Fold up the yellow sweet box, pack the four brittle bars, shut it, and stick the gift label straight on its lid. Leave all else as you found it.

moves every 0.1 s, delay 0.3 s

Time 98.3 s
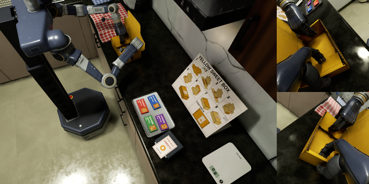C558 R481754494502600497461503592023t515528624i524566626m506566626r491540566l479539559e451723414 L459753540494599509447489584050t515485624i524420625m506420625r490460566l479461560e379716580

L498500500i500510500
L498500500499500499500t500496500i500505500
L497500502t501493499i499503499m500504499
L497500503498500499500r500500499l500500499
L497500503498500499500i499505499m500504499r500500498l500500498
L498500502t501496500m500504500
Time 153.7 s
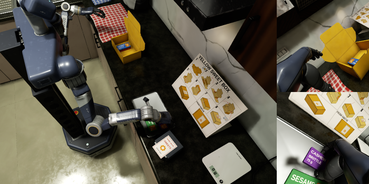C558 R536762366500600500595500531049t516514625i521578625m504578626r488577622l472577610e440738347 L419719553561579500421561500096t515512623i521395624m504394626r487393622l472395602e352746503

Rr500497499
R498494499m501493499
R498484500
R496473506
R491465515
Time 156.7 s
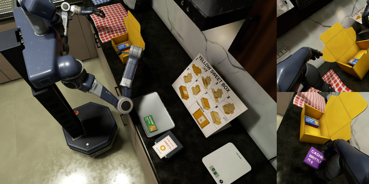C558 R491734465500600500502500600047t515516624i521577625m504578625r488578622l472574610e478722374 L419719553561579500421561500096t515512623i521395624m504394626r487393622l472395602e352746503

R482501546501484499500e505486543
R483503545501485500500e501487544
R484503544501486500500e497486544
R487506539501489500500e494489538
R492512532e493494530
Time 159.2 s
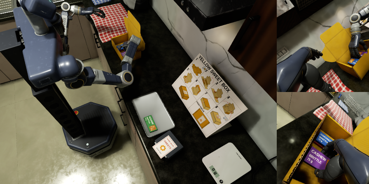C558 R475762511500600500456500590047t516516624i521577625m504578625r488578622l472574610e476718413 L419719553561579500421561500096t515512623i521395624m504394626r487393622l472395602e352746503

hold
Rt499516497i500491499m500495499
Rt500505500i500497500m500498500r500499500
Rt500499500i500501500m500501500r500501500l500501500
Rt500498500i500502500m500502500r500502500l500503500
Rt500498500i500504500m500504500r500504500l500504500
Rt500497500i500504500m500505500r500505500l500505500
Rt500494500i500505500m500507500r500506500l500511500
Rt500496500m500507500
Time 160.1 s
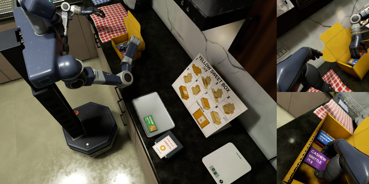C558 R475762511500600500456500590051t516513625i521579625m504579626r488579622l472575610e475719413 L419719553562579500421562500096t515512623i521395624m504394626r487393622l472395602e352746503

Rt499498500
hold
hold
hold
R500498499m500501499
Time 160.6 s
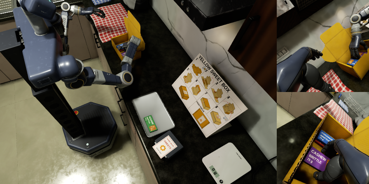C558 R475762511500600500456500590062t516508625i521585625m504586625r488586622l472587610e475719413 L419719553562579500421562500096t515512623i521395624m504394626r487393622l472395602e352746503

R500489499e505493501
R499478499e507489501
R499464498m500498501e509485502
R500454498
R501455494500502500500
R502463489500506500500m500499500
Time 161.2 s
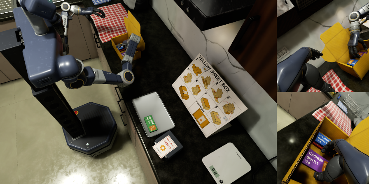C558 R474756511500600500456500590063t515508625i521585625m504588625r488586622l472588610e477716413 L419719553562579500421562500096t515512623i521395624m504394626r487393622l472395602e352746503

R505477482500511500500
R508489475500516500500
R508496471500518500500e504508470
R508497470500518500500
R508496471500518500500
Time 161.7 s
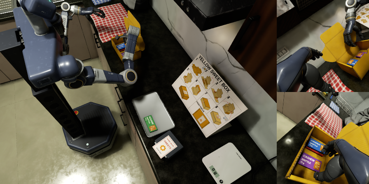C558 R476737505500600500468500595062t515508625i521585625m504585625r488586622l472588610e482710410 L419719553562579500421562500096t515512623i521395624m504394626r487393622l472395602e352746503

R508496471499518500500
R508497471499517500500
R508497471500517500500
R509496470500518500500
R509497468500517500500e496506477
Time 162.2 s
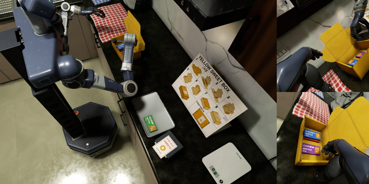C558 R482735490500600500502500600062t515508625i521585625m504585625r488586622l472588610e483716394 L419719553562579500421562500096t515512623i521395624m504394626r487393622l472395602e352746503

R509498465500516500500e495506475
R510500461499515500500e491509473
R511501457499513500500e486511470
R512502453500512500500e482512467
R513503450500511500500e478513466
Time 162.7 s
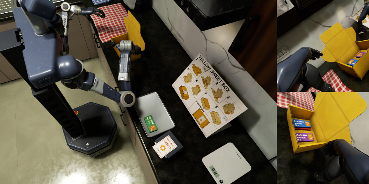C558 R487734472500600501534499594062t515508625i521585625m504585625r488586622l472588610e480721381 L419719553561579500421561500096t515512623i521395624m504394626r487393622l472395602e352746503

R513504449499511501500e476512467
R513504448499511501500
R513503448499510500500
R512503448499510500500
R512504449500511500500e469509478
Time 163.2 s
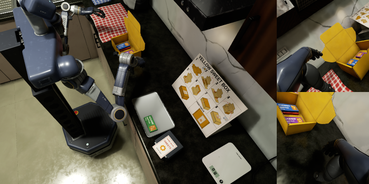C558 R495736446500600500554500584062t515508625i521585625m504585625r488586622l472588610e469728362 L419718553562579500421562500096t515512623i521395624m504394626r487393622l472395602e352746503

R513504449500511500500e470507480
R513504448499511500500e471506484
R513504448499511500500e473505488
R513504449499511500500e475504490
R513503449500510500500e478503491
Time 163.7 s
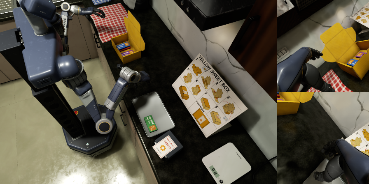C558 R503738418500600501570500571062t515508625i521585625m504585625r488586622l472588610e452734349 L419719553562579500421562500096t515512623i521395624m504394626r487393622l472395602e352746503

R513503448500510500500e481501492
R513504448499511500500e484500493
R513504449499511500500e487499493
R512504449500511500500e490499495
R512505451500510500500e495505504
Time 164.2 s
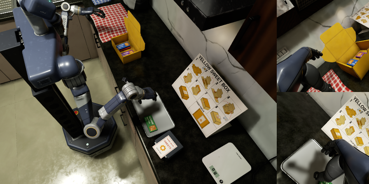C558 R511740390500600500583500555062t515508625i521585625m504585625r488586622l472588610e438736343 L419719553561579500421561500096t515512623i521395624m504394626r487393622l472395602e352746503

R510510461499508499500e498512515
R506517473499506500500e496513519
R503524486e494515523
R500527495e492515524
R499518500500501499500e493510515
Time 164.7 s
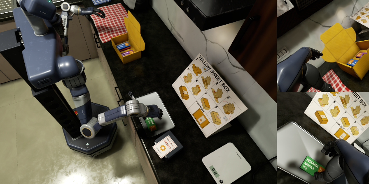C558 R517745365500600500592500540062t515508625i521585625m504585625r488586622l472588610e433738344 L419718553561579500421561500096t515512623i521395624m504394626r487393622l472395602e352746503

R499506500e497504505
hold
hold
hold
hold
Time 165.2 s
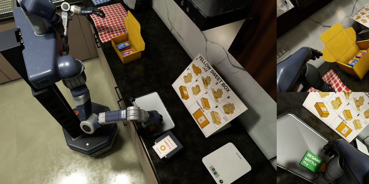C558 R518754363500600500593500537062t515508625i521585625m504585625r488586622l472588610e430744353 L419719553561579500421561500096t515512623i521395624m504394626r487393622l472395602e352746503

hold
R498499501
hold
R499500500
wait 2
R499508499500501500500e498505510
R498517499500502500500e495509520
R498519500500502500500
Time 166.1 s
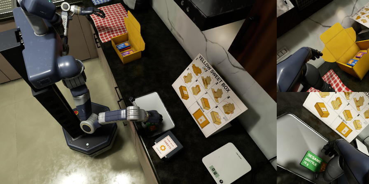C558 R518754363500600500593500537062t515508625i521585625m504585625r488586622l472588610e430744353 L419719553561579500421561500096t515512623i521395624m504394626r487393622l472395602e352746503

R499515500
R499508499
hold
hold
R499500500
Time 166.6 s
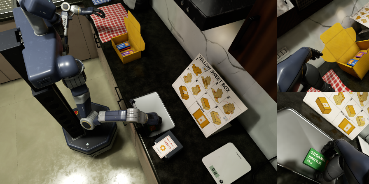C558 R518761363500600500594500535062t515508625i521585625m504585625r488586622l472588610e428747360 L419719553561579500421561500096t515512623i521395624m504394626r487393622l472395602e352746503

Rt500504500i500496500m500496500r500496500l501497500
Rt500511500i500488500m500488500r500488500l501490500
Rt500511500i500488500m500488500l500490499
Rt500509500i500495500m500494500r500495500l500492499
Rt500504499i500499499m500500499
Rt501513498i500496499m500499499
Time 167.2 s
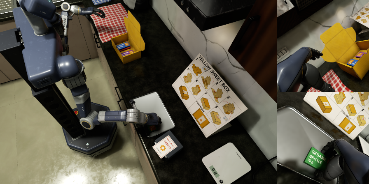C558 R518762363500600500594500535049t515514625i521577626m504578626r488578622l473580610e427747360 L419719553561579500421561500096t515512623i521395624m504394626r487393622l472395602e352746503

Rt501520497i500491499m500496499r500498499
Rt501521497i500490499m500495499r500497499
Rt500521496i500488498m500493498l500498500
Ri499487498m500492498
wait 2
R499497500
R499488500
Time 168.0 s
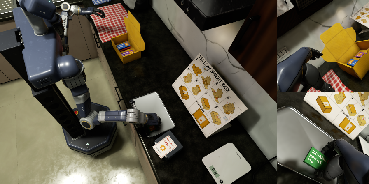C558 R518762363500600500594500535047t516515624i521577625m503577625r488577622l473573609e427747360 L419719553561579500421561500096t515512623i521395624m504394626r487393622l472395602e352746503

R498478502
R494467510
R489461521
R486463529500497500500
R486469534500493500500
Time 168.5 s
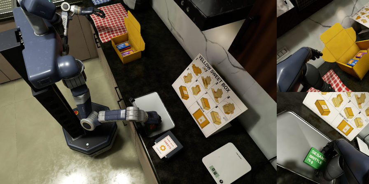C558 R517756364500600500594500535047t516515624i520576625m503577625r488577622l473573609e429746358 L419719553561579500421561500096t515512623i521395624m504394626r487393622l472395602e352746503

R487480540500489501500t499521496i500488498m501493499e513494494
R487489544500485501500e511496497
R487494546500483500500e511498501
R488496548501482500500e513498503
R488496549501482500500e515497503
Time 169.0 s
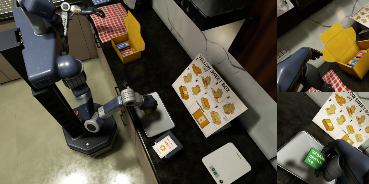C558 R510740383500600499588500547047t515515624i521576625m504577625r488577622l473573609e436743355 L419719553561579500421561500096t515512623i521395624m504394626r487393622l472395602e352746503

R488497548500482500500
R488497547500482500500
R488496547501482500500
R488496548501482500500
R488496548501481500500
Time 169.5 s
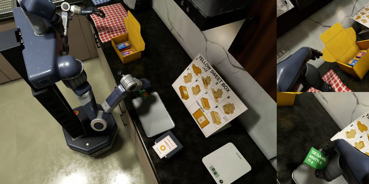C558 R503738409500600499568501574047t515515624i521576625m504577626r488577622l473573609e443742356 L419719553561579500421561500096t515512623i521395624m504394626r487393622l472395602e352746503

R487496548501481500500e528488510
R487497548500482500500
R488497547500482500500
R488496547501482500500
R488496548501482500500
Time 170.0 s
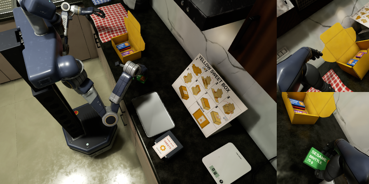C558 R496736436500600500538500593047t515515624i521576625m504577626r488577622l473573609e458737361 L419719553561579500421561500096t515512623i521395624m504394626r487393622l472395602e352746503

R488496548501482500500
R487497547501483500500e523483529
R487497548501483500500e520482532
R486498548501482499500e516483536
R485499548501483499500e513483538
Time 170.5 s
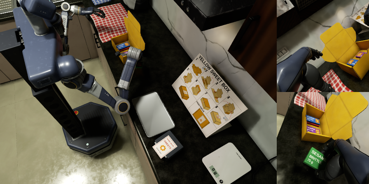C558 R489735462500600499504501600047t515515624i521576625m504577626r488577622l473573609e473729375 L419719553561579500421561500096t515512623i521395624m504394626r487393622l472395602e352746503

R484501548501484500500
R484501549501484500500
R484502548501484500500t498521496r500498500
R484505545501486500500
R489510538501492500500
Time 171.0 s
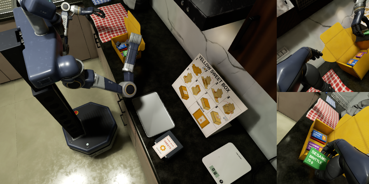C558 R481735490500600499472501596047t515515624i521576625m504577626r488577622l473573609e481719395 L419719553561579500421561500096t515512623i521395624m504394626r487393622l472395602e352746503

R494513528
R498509514
R500503503501500499500
Rt501521496
hold
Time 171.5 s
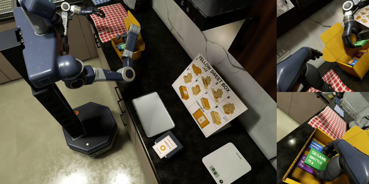C558 R474740511500600499456501590047t513515624i521576625m504577626r488578622l473573609e478712416 L419719554561579500421561500096t515512623i521395624m504394626r487393622l472395602e352746503

hold
hold
R500499498
R500499497
hold
Rt502521496
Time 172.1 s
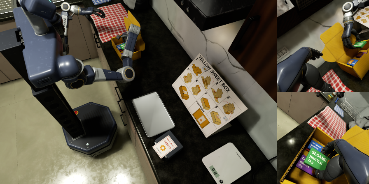C558 R474740511500600500456500590047t513515624i521576625m504577626r488578622l473573609e478712416 L419719553562579500421562500096t515512623i521395624m504394626r487393622l472395602e352746503

hold
hold
R500516499e498505497
R500533499e495512495
R500540498e492516495
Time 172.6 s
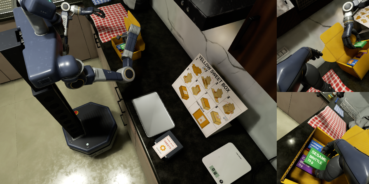C558 R475740511500600500456500590047t514515624i521576625m504577626r488578622l473573609e478712416 L419719553562579500421562500096t515512623i521395624m504394626r487393622l472395602e352746503

R499537498e492514497
R499525499
R499512499
R499503499
hold
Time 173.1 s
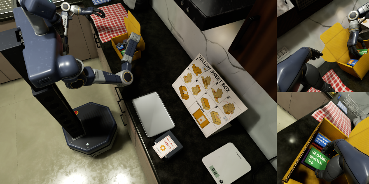C558 R475757511500600499456501590047t515515624i521576625m504577626r488578622l473573609e475718414 L419719553561579500421561500096t515512623i521395624m504394626r487393622l472395602e352746503

hold
Rt500511499i500494499m500496499r500498500 Lt500487501i500508501m500508499r500508500l501506503
Rt499500500i500499500m500499500r500499500 Lt500484501i500512501m500512499r500512500l501509505
Rt500499500i500502500m500502500r500502500l500502500 Lt500487501i500513500m500512500r500511500
Rt500498500i500503500m500503500r500504500l500503500 Lt500495500i500504500m500506501r500504500l500506503
R500500498t500497500i500504500m500504500r500505500l500505500 Li500503500m500505500r500505500l500502501
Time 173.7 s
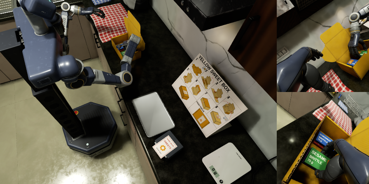C558 R475759511500600500456500590048t515514624i521576625m504577626r488577622l473573609e474719414 L419719553562579500421562500090t515504624i521401626m504399625r487398622l472399604e352746503

Rt500493500i500508500m500508500r500508500l500512500 Lt500494500i500502500m500501500l500504501
Rt500492500i500510500m500510500r500509500l500513500 Lt500499500m500502500r500502500
Lt500501500r500502500
Rt501498500 Lm500502500r500501500
hold
